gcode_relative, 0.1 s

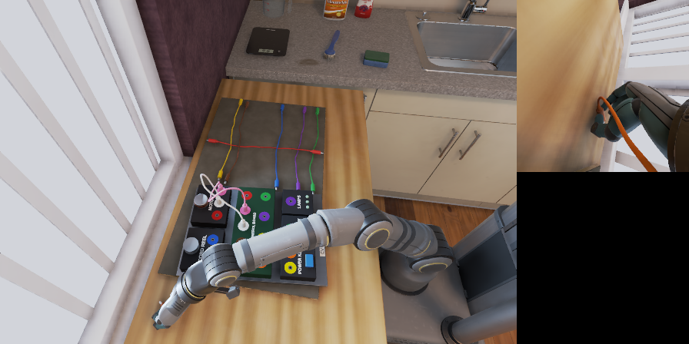R 673 236 903, 51 -24 -83, 43 90 0, 3, tips 14 28 91, 15 50 92, 5 36 62. Base. Camera 440 381 1623, 9 -61 -79, -99 -14 -1

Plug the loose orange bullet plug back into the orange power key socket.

G91 G1 X0.0 Y0.0 Z0.0 A0.0 B0.0 C0.0 S3.1
M100 (thumb) 0.0 -3.2 0.1
M100 (index) 0.2 1.8 0.3
